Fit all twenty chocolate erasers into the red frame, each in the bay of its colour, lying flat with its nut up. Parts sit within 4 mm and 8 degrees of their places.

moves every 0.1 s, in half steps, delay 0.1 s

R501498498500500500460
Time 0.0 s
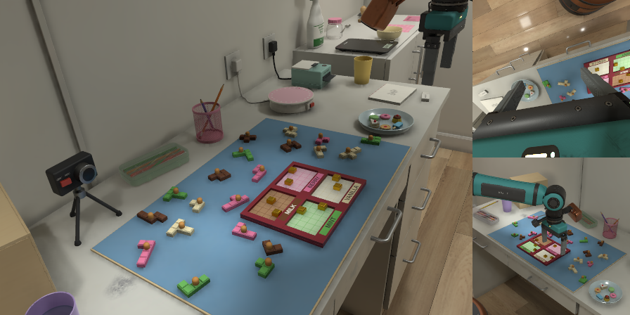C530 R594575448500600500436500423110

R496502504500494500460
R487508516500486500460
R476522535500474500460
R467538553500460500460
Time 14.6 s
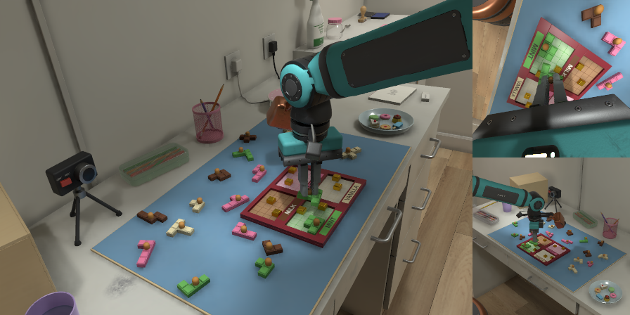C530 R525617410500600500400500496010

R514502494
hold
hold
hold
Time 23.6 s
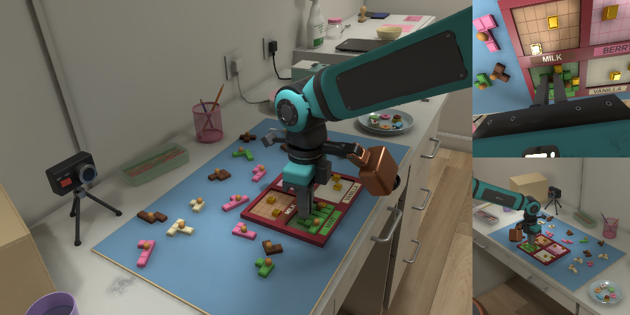C530 R519625404500600500549500587010

R501500498499500502510
hold
hold
hold
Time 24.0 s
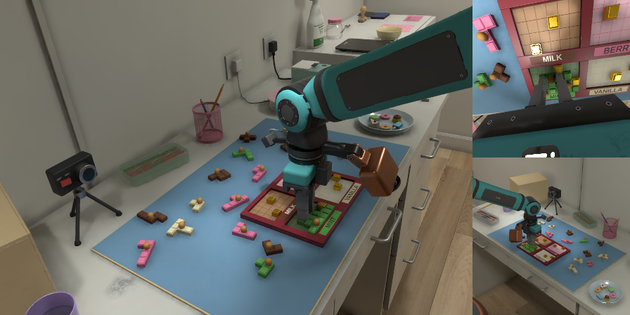C530 R519626404500600500549500587020

R501490498
R501476498
R496464494
R490458484500498500500
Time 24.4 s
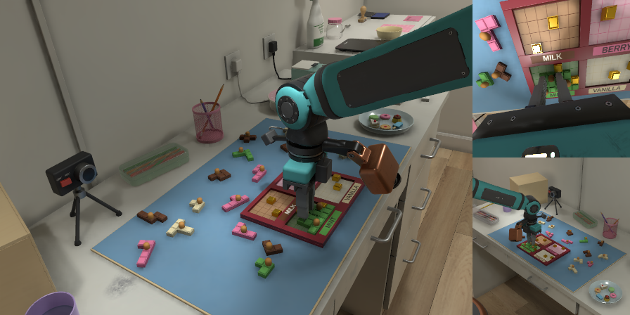C530 R519622404500600500549500587020

R472464457501490498500
R447476422500480500500
R428488390500472500500
R418500374500468500500
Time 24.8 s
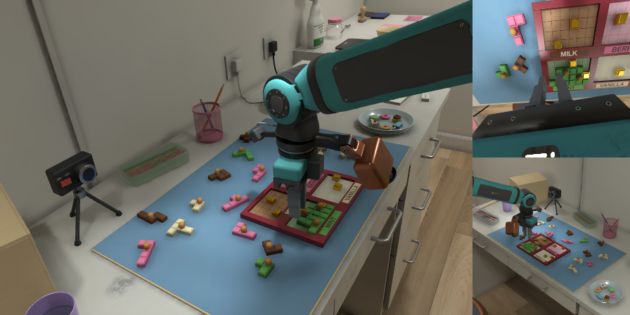C530 R511618392500600500540500592020

R426508384500470500500
R443512413499478502500
R466510447499486502500
R484506474
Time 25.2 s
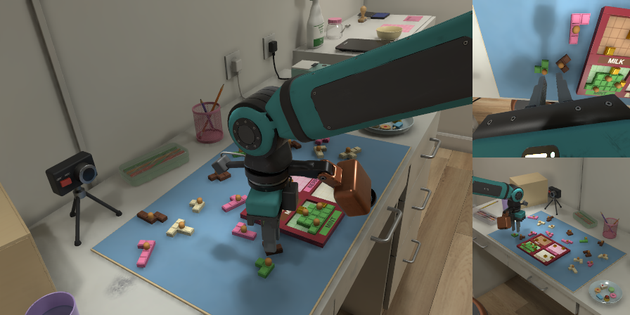C530 R500619376500600501526499596020

R496502491
hold
hold
hold
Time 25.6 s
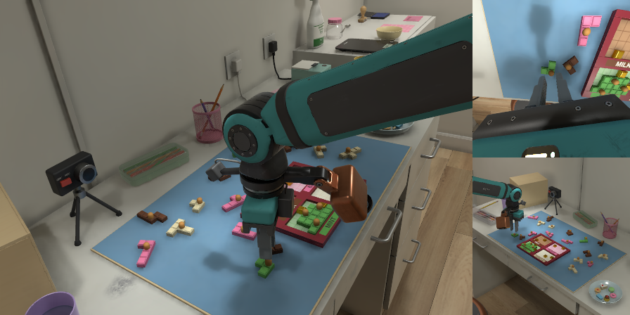C530 R499620374500600500525500597020

R503514499
R503528499
R501536498
R500530500
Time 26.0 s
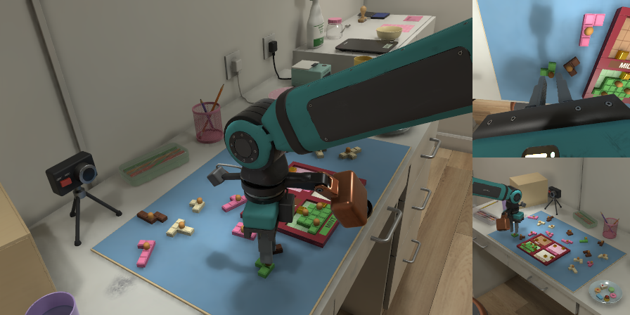C530 R499624374500600500525500597020

R500518500
R503510499
hold
R503500499500500500480
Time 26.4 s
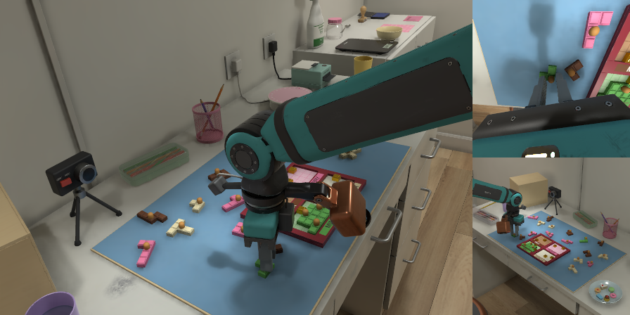C530 R499627374500600500525500597020

hold
hold
hold
R501496498
R501486498
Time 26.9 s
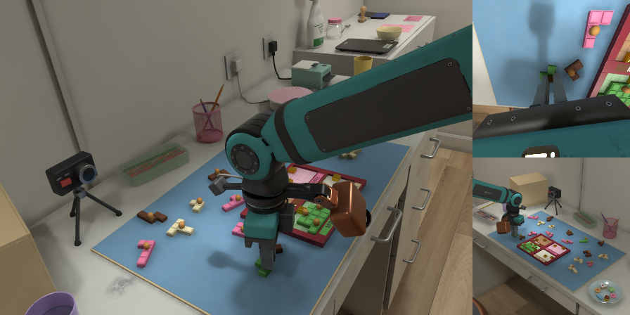C530 R499627374500600500525500597010

R500472500
R504456504500494500500
R509448513500486500500
R520454532500464500500
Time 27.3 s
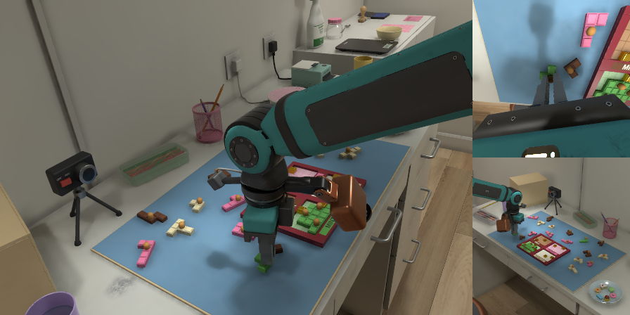C530 R499622375500600500522500597010

R531468554500444500500
R542484573500422500500
R549492585500410500500
R553496590502404501500
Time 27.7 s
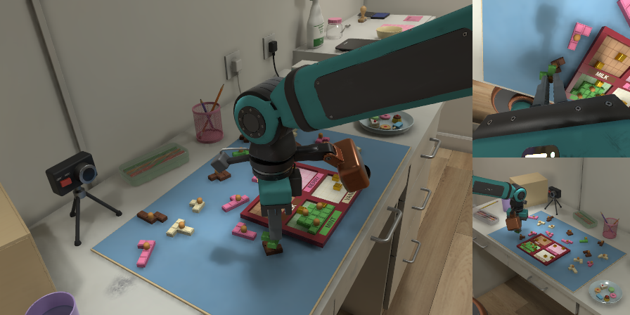C530 R505617385500600499484501599010

R554498592503402499500
R554498592503402499500
R552500591503404499500
R549502585502410501500
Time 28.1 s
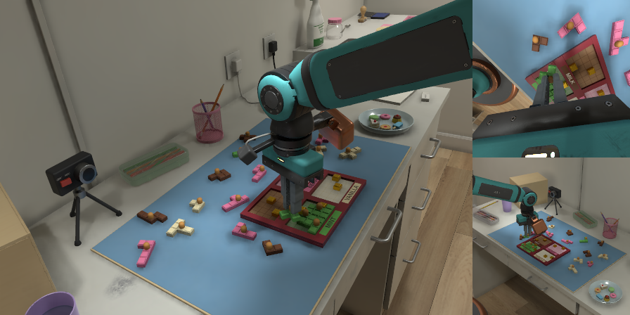C530 R515617402500600499429501571010

R543502575502420501500
R532504556502438501500
R524506537503458499500
R513502518
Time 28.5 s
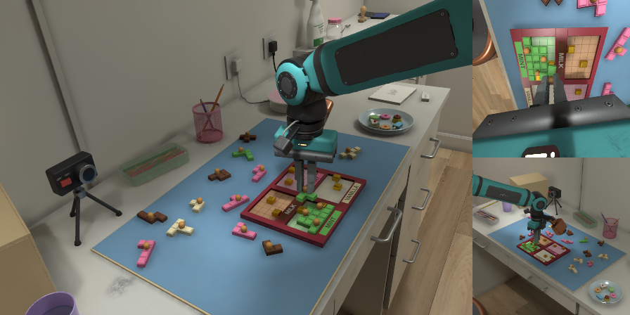C530 R521617414500600499406500534010

R506498505502492501500
hold
R501498498500500500500
hold
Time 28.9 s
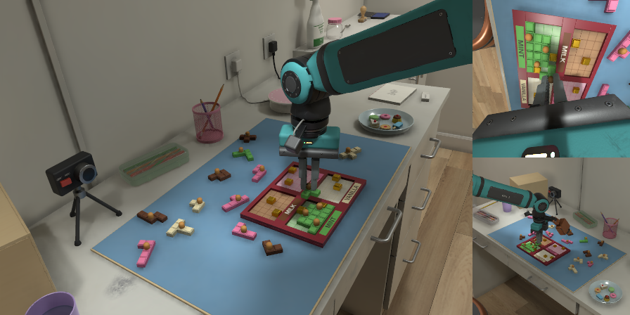C530 R523618417500600500403500525010

R501500498
R499512497
R498524499
R500530500
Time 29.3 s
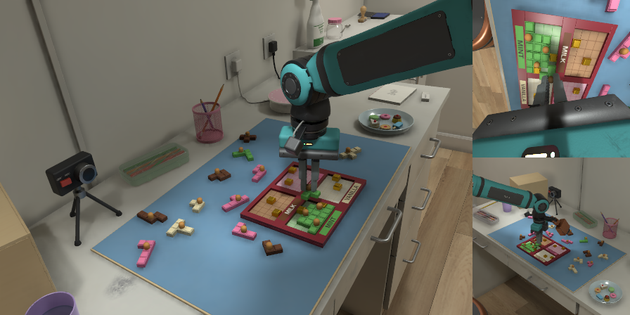C530 R523620417500600500403500525010

R501526498
R501520498
R501516498
hold
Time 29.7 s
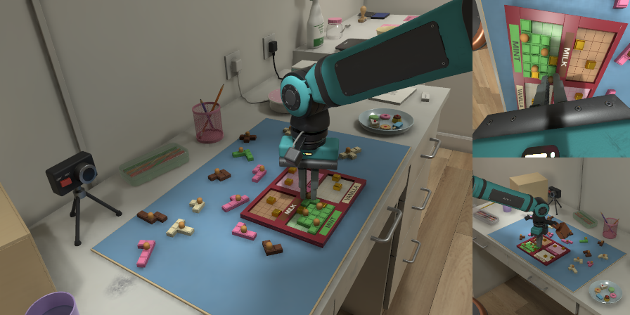C530 R523625417500600500403500525010

hold
hold
R501500498500500500510
hold
hold
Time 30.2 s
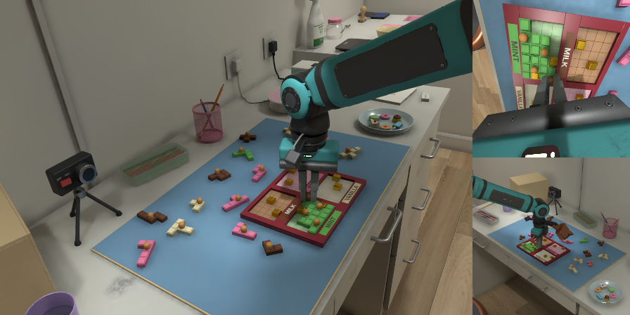C530 R523625417500600500403500525020

hold
R499490497
R499476497
R498464504
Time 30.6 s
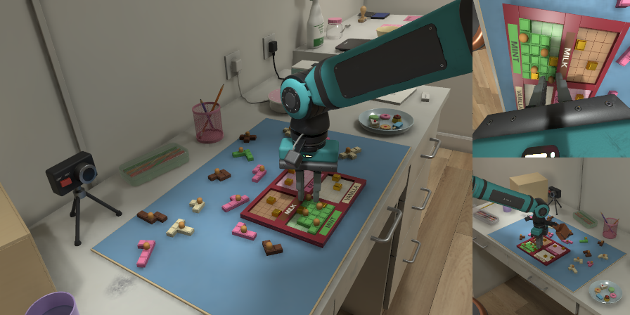C530 R523624417500600500403500525020

R495458511
R482464531500502500500
R463474560500504500500
R445486591500506500500
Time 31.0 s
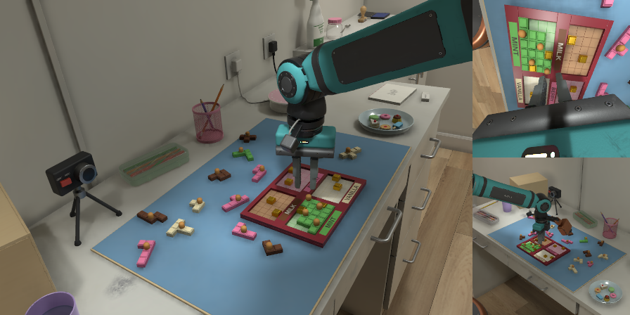C530 R520618422500600500403500526020

R432492613500508500500
R426496624500508500500
R424498629500508500500
R424498629502508501500
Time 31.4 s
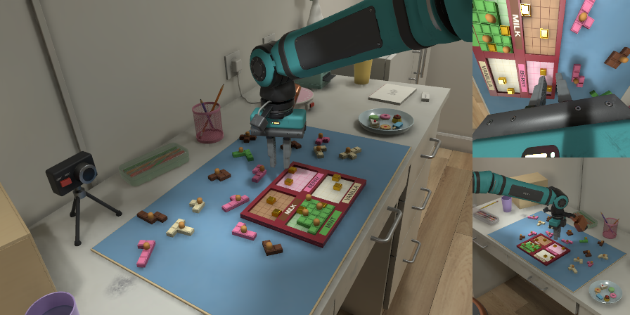C530 R506617444500600499405501531020

R424500629502510501500
R426502624502508501500
R433506614502508501500
R444508593502506501500
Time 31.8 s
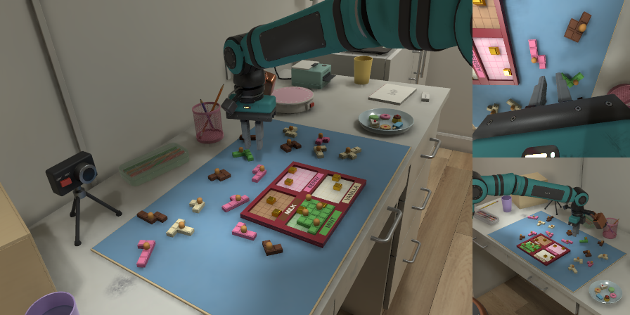C530 R494618465500600499406501535020

R460510565
R477508537502502501500
hold
R498498504
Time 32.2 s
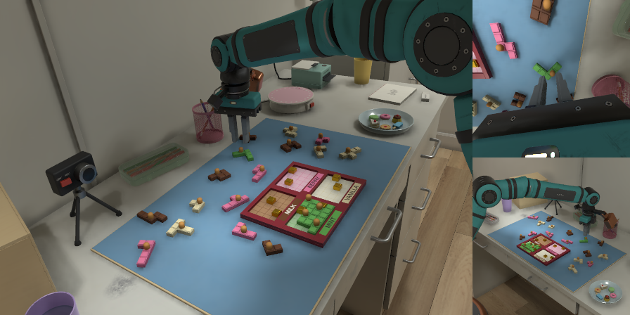C530 R487620477500600500407500538020

hold
hold
hold
R499512497
R499528497
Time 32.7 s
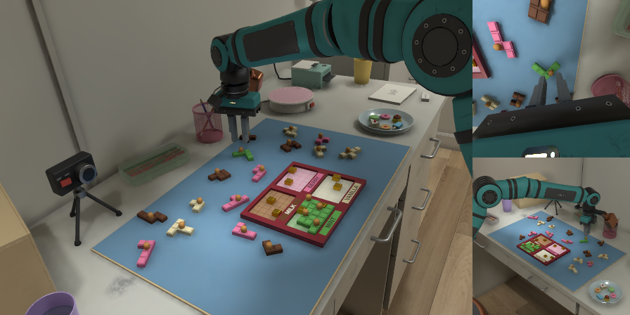C530 R487620477500600500407500538020

R499534497
R501530498
R502518496
R501510498
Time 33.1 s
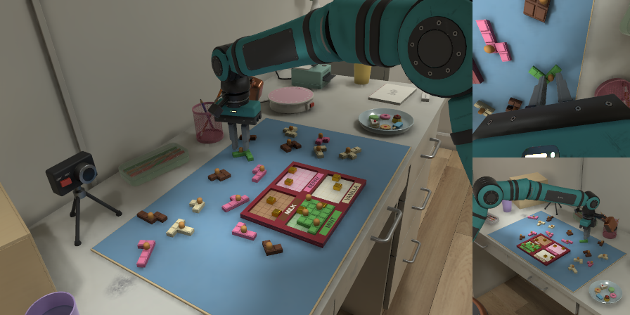C530 R487626477500600500407500538020

hold
R499498497500500500480
hold
hold
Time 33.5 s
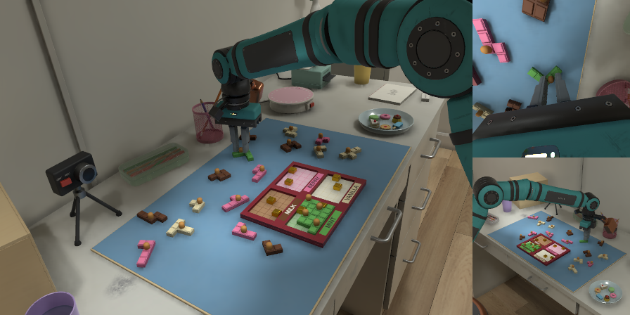C530 R487627477500600500407500538010

hold
R501494498
R501484498
R502470496
R503454490500496500500
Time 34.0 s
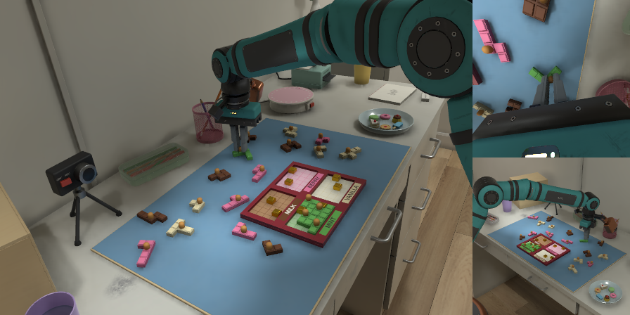C530 R487625477500600500407500538010

R506446479500486500500
R515454452500462500500
R526468426500440500500
R535482399500418500500
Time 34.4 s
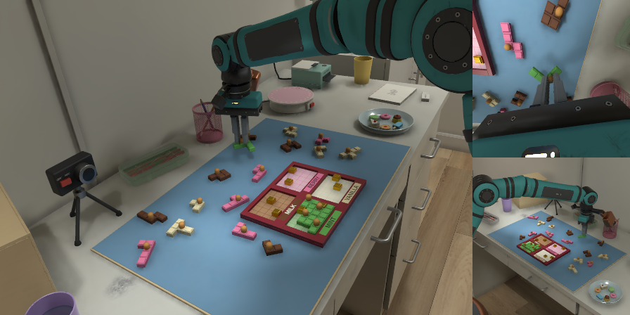C530 R490618470500600500402500518010

R541490384500406500500
R542494376500398500500
R543496374500396500500
R543496374500396500500
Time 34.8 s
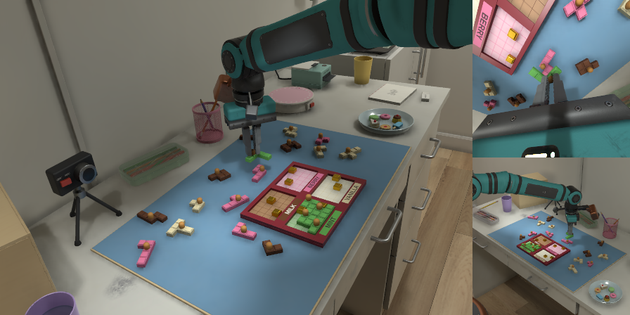C530 R497617448500600501410500456010

R543498374498398499500
R543498374498398499500
R545498375497396501500
R543496374497396501500
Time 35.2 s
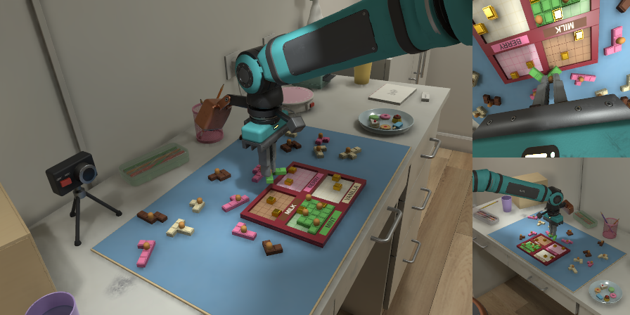C530 R504617429500600501449501414010

R542498376498398499500
R540500386498406499500
R535502399498416499500
R527504424497436501500
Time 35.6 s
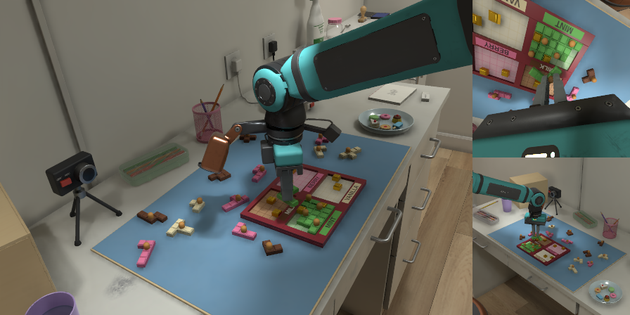C530 R512617407500600501510501400010

R517504448498458499500
R509502473500478500500
hold
hold
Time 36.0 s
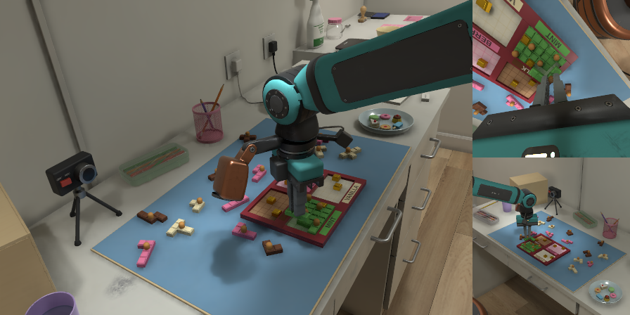C530 R514618398500600500535500406010

hold
R501512498
R501524498
R501530498
R501526498
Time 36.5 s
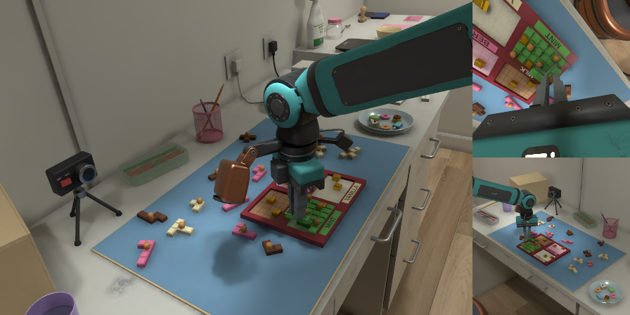C530 R515621398500600500535500406010

R501520498
R501516498
hold
hold
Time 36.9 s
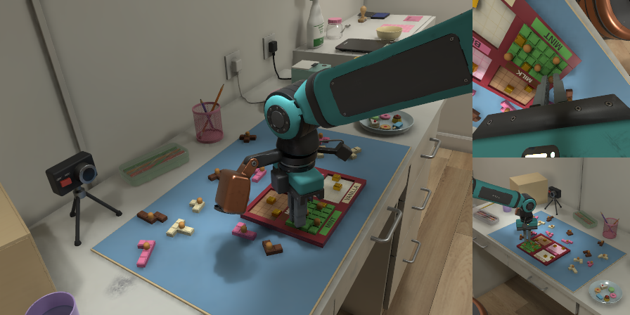C530 R514625398500600500535500406010

hold
R500498500500500500510
hold
hold
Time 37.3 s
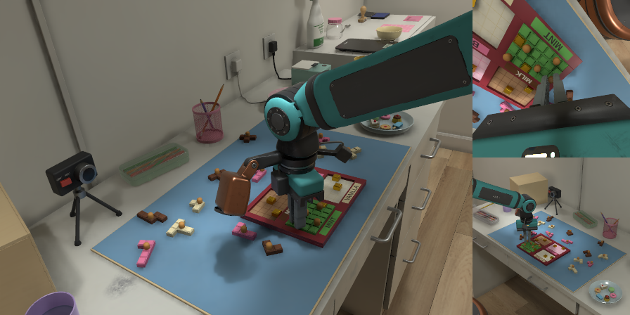C530 R514625398500600500535500406019

R501498498
R501496498
R501484498
R501470498
R494460499500496500500
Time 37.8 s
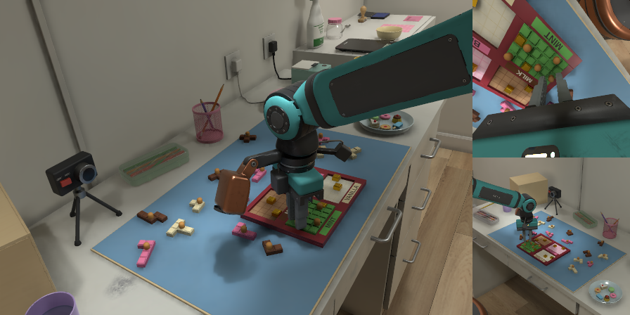C530 R514623398500600500535500406020

R480460499500492500500
R447470498500484500500
R417482496500474500500
R397496495500468500500
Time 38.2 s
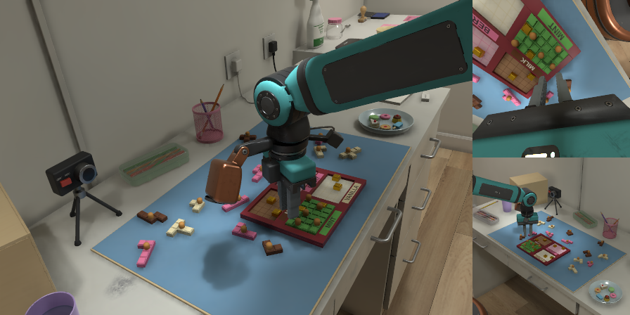C530 R506618398500600500544500410020

R394504496500466500500
R415510495499474502500
R441510497499482502500
R472506497499490502500
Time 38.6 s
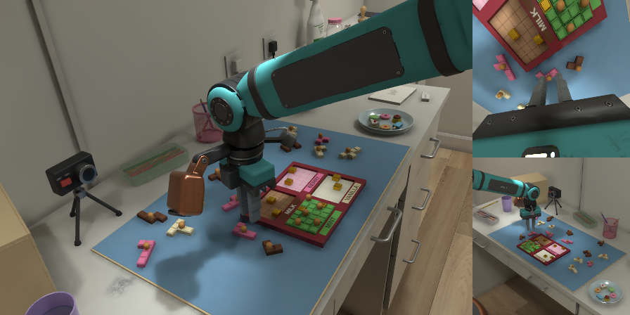C530 R491619397500600500558500418020

R489502499
hold
hold
hold
R503514499
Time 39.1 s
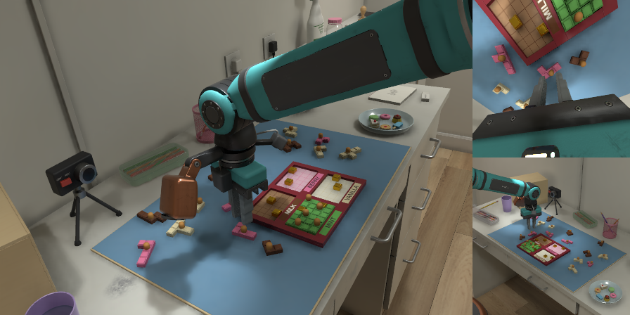C530 R488620397500600500560500420020

R503528499
R503534499
R501530498
R501518498
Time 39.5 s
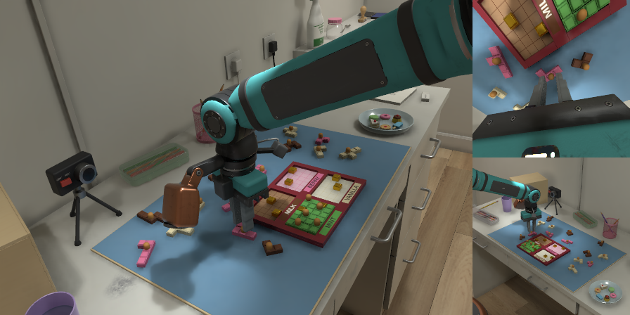C530 R488625397500600500560500420020

R501510498
R503504499
R503500499500500500480
hold
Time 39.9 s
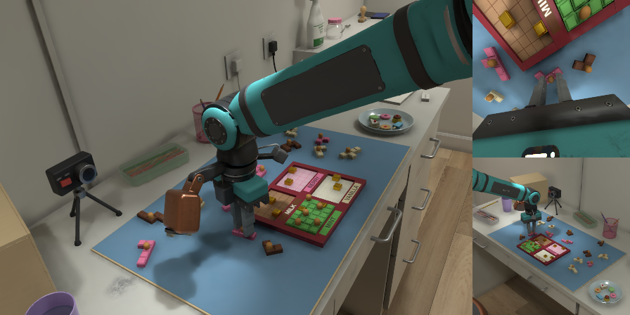C530 R488627397500600500560500420019

hold
hold
R501496498
R501486498
R502472501
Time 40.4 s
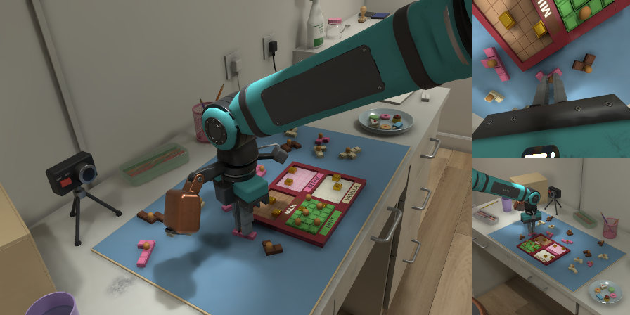C530 R488627397500600500560500420010

R505456507
R513448518500502500500
R532454548500504500500
R553468578500508500500
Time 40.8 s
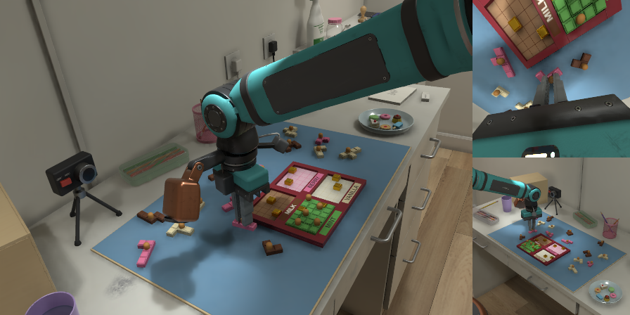C530 R489621398500600500560500420010

R572484606500510500500
R581494619501512498500
R581500619501510498500
R573502608503510499500
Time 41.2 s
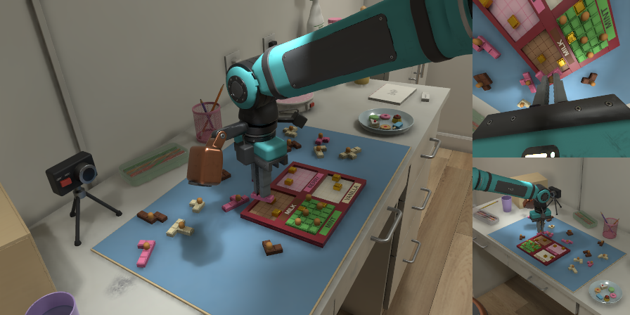C530 R501617415499600499555499417010

R555504582503508499500
R537504555
R520502528
R509500509
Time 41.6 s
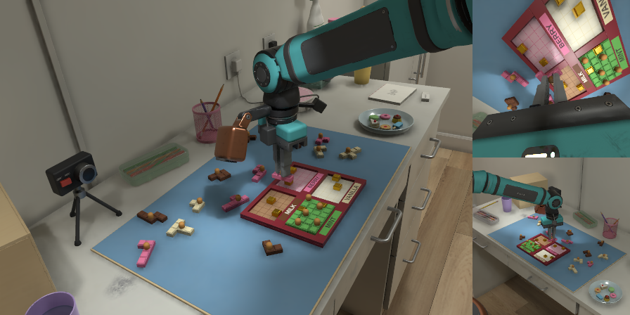C530 R511618432500600500551500414010

hold
hold
hold
hold
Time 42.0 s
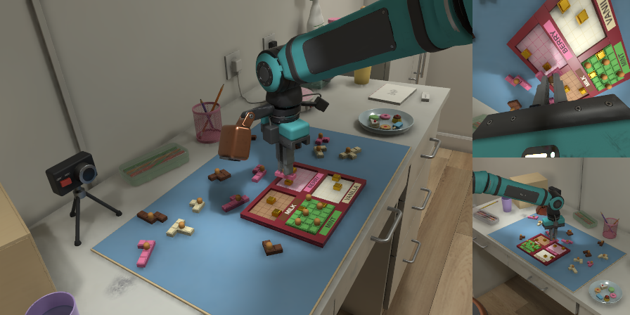C530 R512618433500600500551500414010

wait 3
R500496496
hold
hold
R501498498
hold
R500506500
R500518500
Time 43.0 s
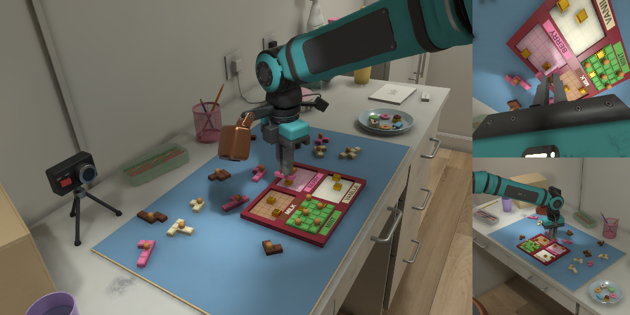C530 R512618433500600500551500414010

R500528500
R501528498
R501522498
R501518498
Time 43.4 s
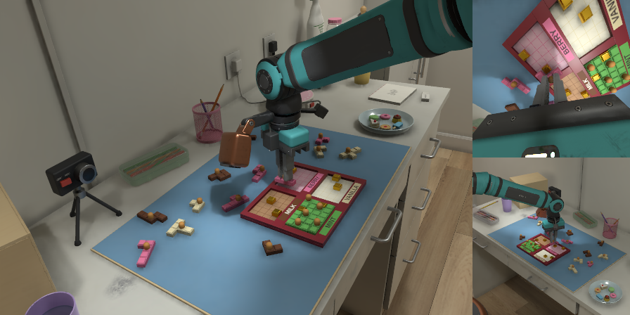C530 R512623433500600500551500414010

R501512498
R499506497
hold
hold
R499500497500502500510
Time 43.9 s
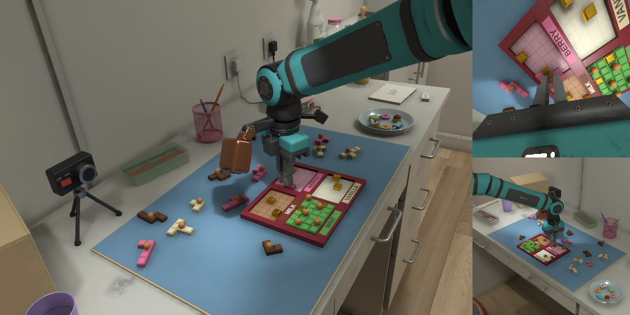C530 R512625433500600500551500414010

hold
hold
R501498498
R501490498
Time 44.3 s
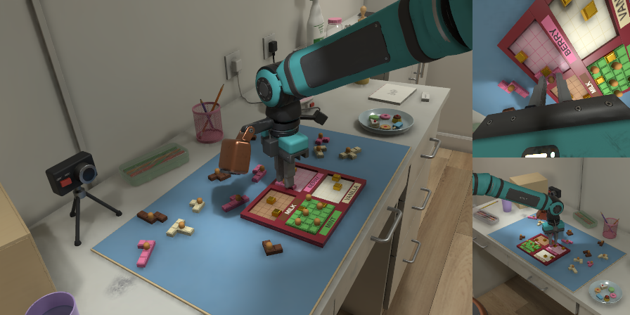C530 R512626433500600500550500414020

R501476498
R497464496500496500500
R491458491500492500500
R469464478500476500500
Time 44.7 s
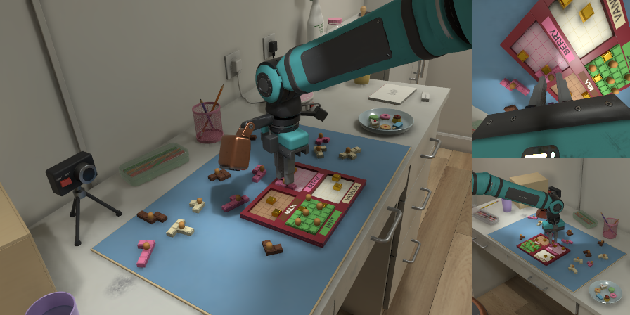C530 R512622433500600500552500414020

R439474460500456500500
R411484442500436500500
R388490428500420500500
R377494420500412500500
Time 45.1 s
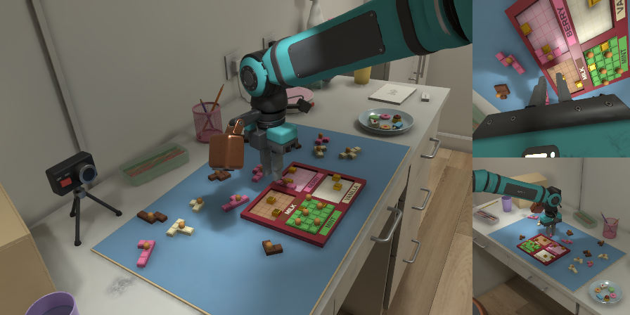C530 R503618427500600500570500429020

R373496418499408502500
R374498416499406502500
R373498418499406502500
R371498417500406500500
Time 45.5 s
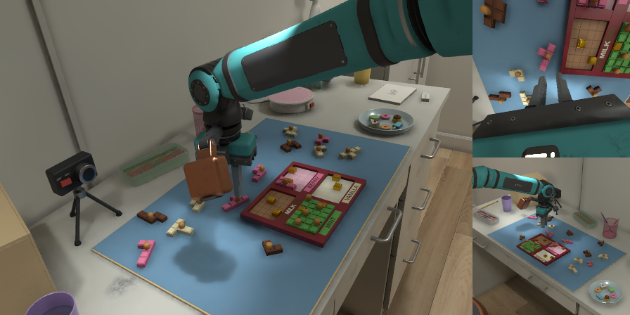C530 R480617413500600500598500479020

R371502417500408500500
R379502421500412500500
R388506428497418501500
R409508441497434501500
